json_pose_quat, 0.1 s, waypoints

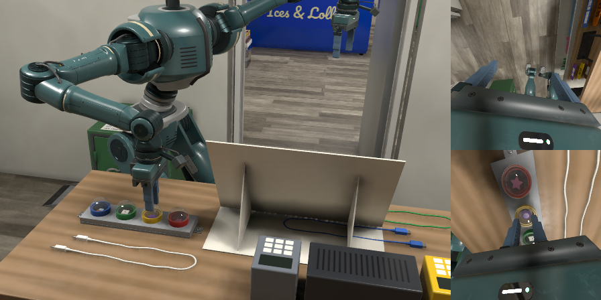R 317 -479 846, 0 -1 -100, 34 -94 1, 24. L 498 292 1095, 0 0 -100, 0 -100 0, 110. Base. Camera 1024 -1256 1492, -48 76 -43, 84 54 1
{"right": {"position": [0.317, -0.479, 0.846], "rotation": [0.005, 0.985, 0.171, 0.001], "gripper": 0.024}, "left": {"position": [0.498, 0.292, 1.095], "rotation": [0.001, 1.000, 0.001, 0.001], "gripper": 0.110}, "base": [0.000, 0.000, 0.000]}

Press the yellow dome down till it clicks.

{"right": {"position": [0.316, -0.480, 0.836], "rotation": [0.001, 0.985, 0.171, 0.000]}, "left": {"position": [0.500, 0.290, 1.095], "rotation": [0.000, 1.000, 0.001, 0.000]}}
